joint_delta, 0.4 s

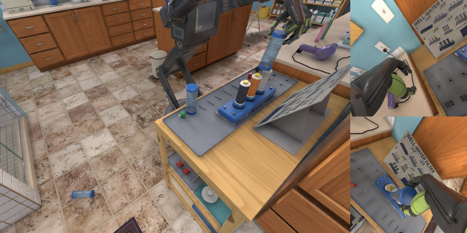R joints 118 11 -103 58 -72 85 -151, 560 -43 1124, -32 -13 -94, 90 26 -35, 53, tips 15 14 124, 24 82 125, 6 81 125, -10 42 56, -22 42 51. L joints 103 72 -87 113 74 -73 43, 495 325 1048, 4 0 -100, -100 1 -4, 41, tips 15 -19 124, 23 -74 126, 6 -75 126, -10 -40 66, -22 -39 60. Torso joints 386. Base. Camera 862 -816 1379, -57 42 -70, 62 78 -3

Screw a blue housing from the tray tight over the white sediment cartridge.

R494450513469501499495486t501519497i499487498m500488497r500500500l501499501 L500498500501499498503499t500501500i500499500m500500500r500500500l500500499 B500500500
